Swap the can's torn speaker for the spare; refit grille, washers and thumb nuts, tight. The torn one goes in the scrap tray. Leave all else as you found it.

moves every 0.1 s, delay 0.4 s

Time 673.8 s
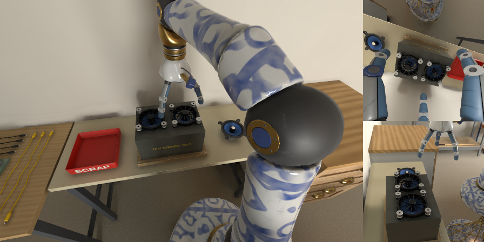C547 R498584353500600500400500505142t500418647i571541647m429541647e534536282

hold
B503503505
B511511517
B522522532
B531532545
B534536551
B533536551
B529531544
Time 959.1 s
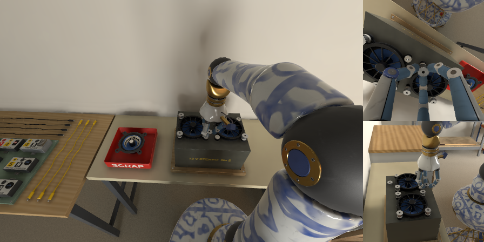C547 R531618347500600500400500495019t500482646i516509646m486508646e540533269

R508500502501459499500
R505500502500474499500
R502500501500487500500
hold
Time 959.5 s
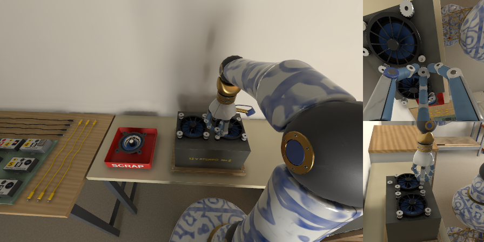C547 R538618349500600499428499431019t500482646i516509646m486508646e541533271

hold
hold
hold
R500506499
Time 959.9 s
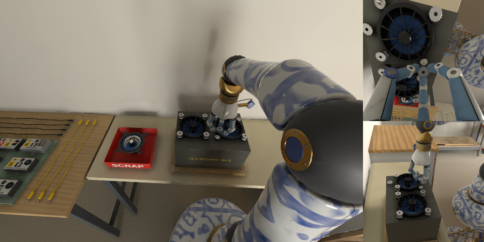C547 R540618350500600500463500407019t500482646i516509646m486508646e541533272

R500512499
R500515499
R500514499
R500510499
R500506500
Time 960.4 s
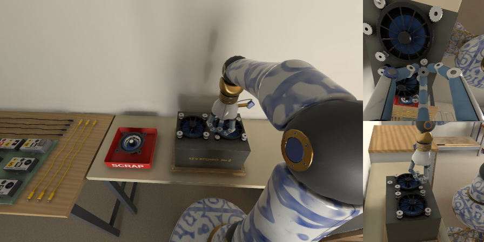C547 R540619350500600500463500407019t500482646i516509646m486508646e541533272

R500503500500501500500
R500503500500503500500i488492493
R500502500500511500500
R500500500500521500500
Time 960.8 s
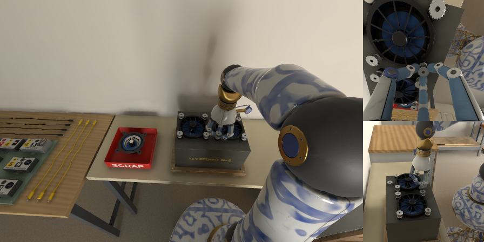C547 R540624349500600500463500407019t500482646i516509646m486508646e541534273

R500501500500537500500
R500501499500550500500
R500500499500556500500
R500501499499558500500
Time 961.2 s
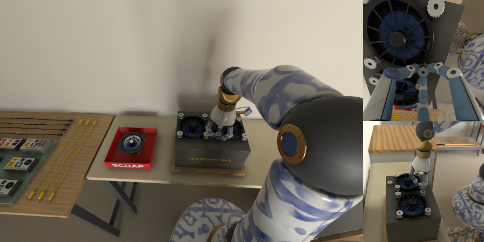C547 R540626350500600500457500410019t500482646i516508646m486508646e541534274

R500501499499558501500
R500500499500558501500
R500500499500558500500
R500501499499559500500
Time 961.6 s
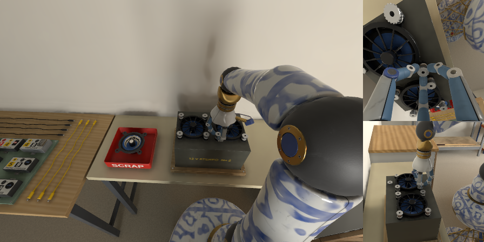C547 R540626350500600500411500454019t500482646i516508646m486508646e541534273

R500501499499558501500
R500500499500558501500
R499500499500558500500
R499500499499558500500
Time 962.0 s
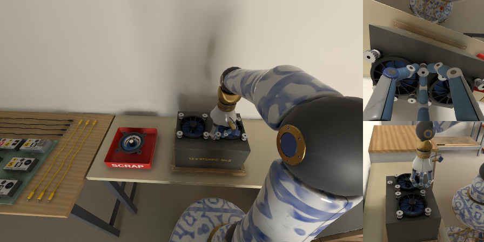C547 R540626350500600500407500537019t500482646i515508646m485508646e541534273

R499500499499558500500
R499500499500558500500
R499500499500558500500
R499500499500558501500
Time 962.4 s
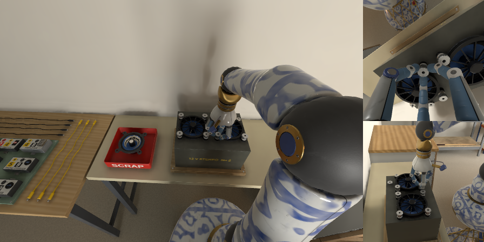C547 R540626350500600500466500594019t500482646i515509646m485508646e540534273

R499500499500558501500
R499500499500558500500
R499500500500558500500t500510495i488493494m513491493
R499500500500558500500
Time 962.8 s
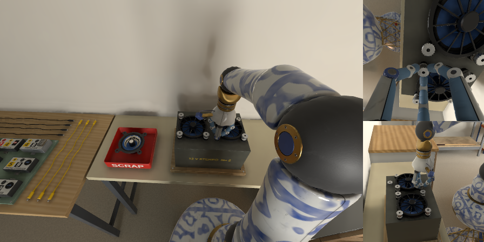C547 R540626350501600500548500588019t500482646i516509646m485509646e540534274

R499500500500558500500
R499500500500558500500
R499500500500558500500
R500500500500556500500
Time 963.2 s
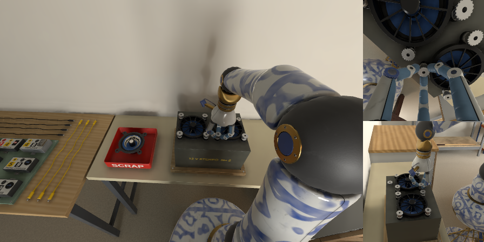C547 R540626350500600500597500523019t500482646i516509646m486509646e540534274

R500500500500550500500
R500500500500542500500
R500500500500525500500e496500499
R500500500500509500500
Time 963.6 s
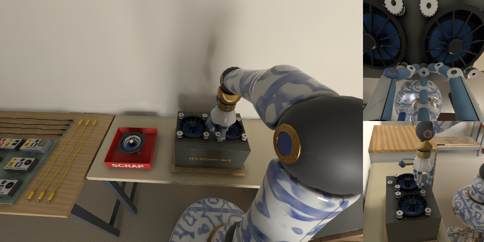C547 R540626350500600500581500442019t500483646i516509646m486509646e540534274

hold
hold
R500499500t500508496i490495495m509494495
R501498500500498500500t500503499i497498499m503498499
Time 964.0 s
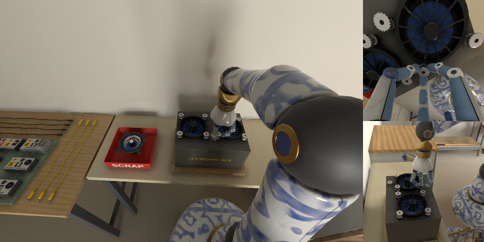C547 R540626350500600500536500407019t500482646i516509646m486508646e539534274

R501497500500490500500t500499500i501500500m499500500
R501497500500480500500t500499500i501501500m499501500
R501497500500464500500t500499500i502501500
R500498500500450500500t500498500i502501500m499501500
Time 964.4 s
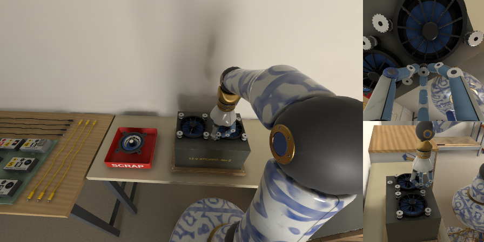C547 R540626349500600500535500406019t500482646i516509646m486508646e539534274

R500500500501444500500t500498499m499501499
R500500500501442500500
R500500500500442500500t500499500m498502500
R500500500500442500500m498502500
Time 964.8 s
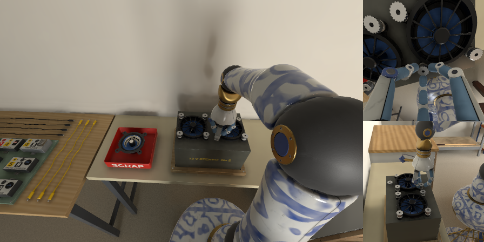C547 R540625350500600500568500427024t500479647i518510646m483509647e539534273

R500500500500442500500i501501500
R500500500500442500500
R500500500500442500500m499500500
R500500500500442500500
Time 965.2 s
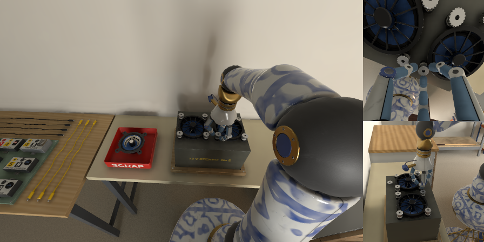C547 R540625350500600500600500502027t500478646i519511646m482510646e539534273

R500499500500442500500
R500499500500442500500
R501500500500443500500
R500500500500443500500
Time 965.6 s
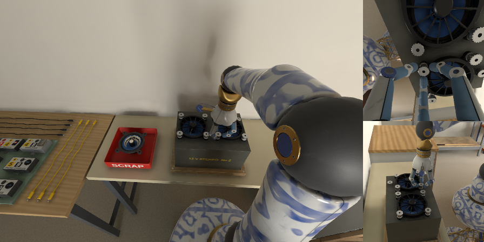C547 R540625350500600500565500576029t500477646i520511646m481511646e540534273

R500500500500442500500
R500500500501442500500
R500500500501442500500
R500500500500442499500
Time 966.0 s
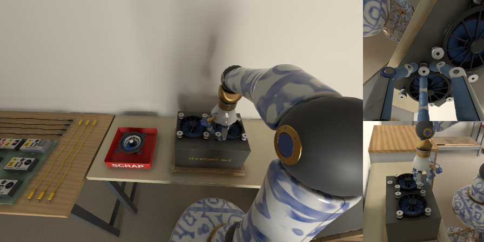C547 R540625350500600500486500599029t500477646i520512646m480511646e540534273

R500500500500442499500
R500500500500442500500
R501499500500442500500
R500499500500442500500
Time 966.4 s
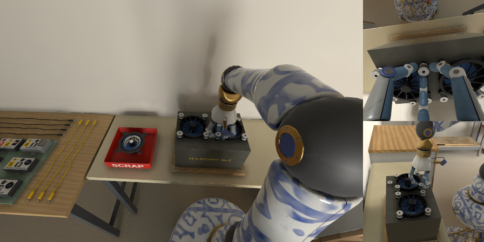C547 R540625350500600500417500555029t500477646i520512646m480511646e540534273

R500500500501443500500
R500500500501444500500
R500500500500449500500
R500500500500458499500
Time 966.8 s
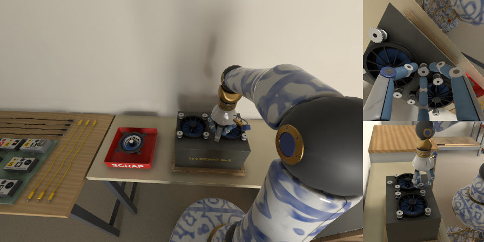C547 R540625350500600500403500474029t500477646i520512646m480511646e540534273

R500500500500475500500
hold
hold
hold
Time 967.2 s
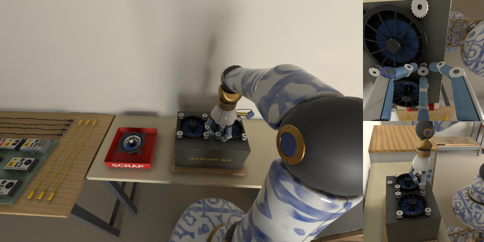C547 R540625350500600500449500414029t500477646i520512646m480511646e541534273

Rt500504500i496498500m504498500
R500501500
R500502500t500504500i496498500
R500502500500501500500t500499500i496498500m504498500
R500501500500502500500t500501500i500499500m500499500
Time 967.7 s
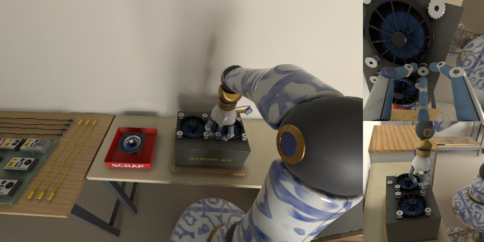C547 R540625350500600500462499408029t500477646i520512646m480511646e541534273

R500500500500503500500t500504498i495497497m505497497
R501500500500509500500t500509497i491494495m510494495
R501500500500519500500t500511495i487492493m513493493
R500500500500535500500i488493494
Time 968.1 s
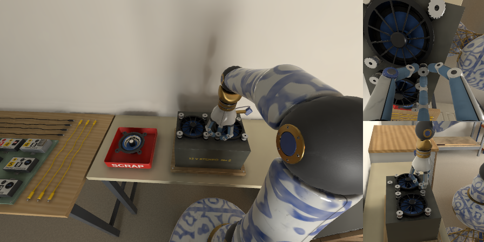C547 R540625350500600500461500408022t500480647i516510647m483510647e541534274

R500500500500549500500m512492494
R500500500500556500500
R501500500500558500500i487494494m511491494
R501499500499558500500
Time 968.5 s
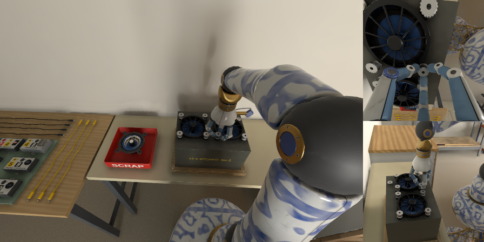C547 R540625350500600500448500415019t500482646i515508646m485509646e541534274

R500499500499558500500
R500500500500558500500
R500500499500558500500
R501500499500559500500
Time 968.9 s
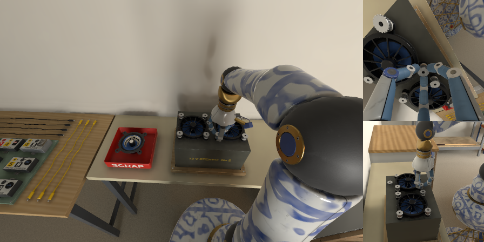C547 R540625350500600500407500465019t500482646i515508646m485510646e541534273

R501500500500558500500
R500499500500558501500
R500499500500558501500
R500500499500558500500
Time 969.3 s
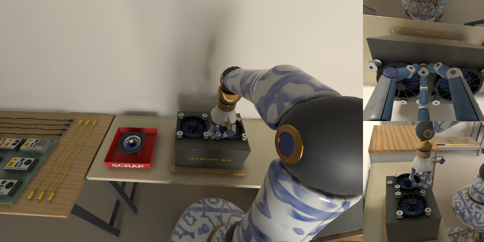C547 R540625350500600500417500556019t500482646i515509646m485509646e540534273

R500500499500558500500
R500499500500558500500
R500499500500558501500i487495493m511491493
R500500500500558501500
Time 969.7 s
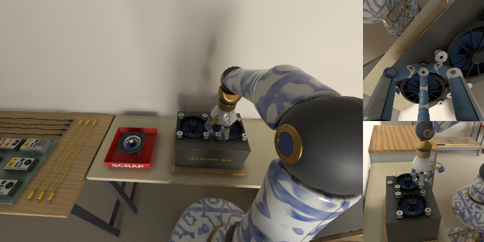C547 R540625350500600500487500599019t500482646i515509646m485509646e540534273

R500499499500559500500
R500499500499558500500
R500499500500558500500
R500499500500558500500
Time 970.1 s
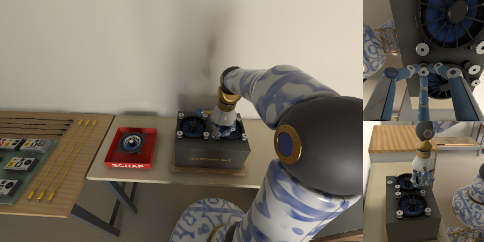C547 R540625350500600500565500576019t500482646i515509646m485509646e540534273

R500499499500558500500
R500499500500558500500
R500499500500557500500
R500499500500551500500
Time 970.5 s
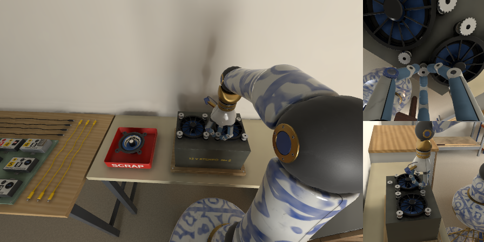C547 R540626350500600500600500501019t500482646i515509646m485509646e540534274

R500499500500542500500
R500499500500525500500
hold
R500499500500502500500
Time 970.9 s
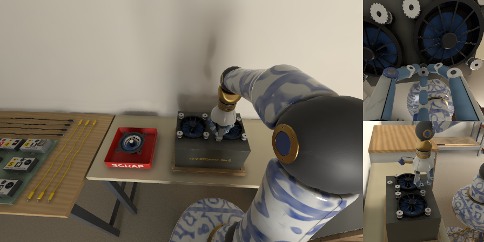C547 R540626350500600500568500426019t500482646i515509646m485509646e540534274

hold
hold
R500499500500499500500t500507497i490495495m508493495
R500498500500497500500t500502499i497498499m503498499
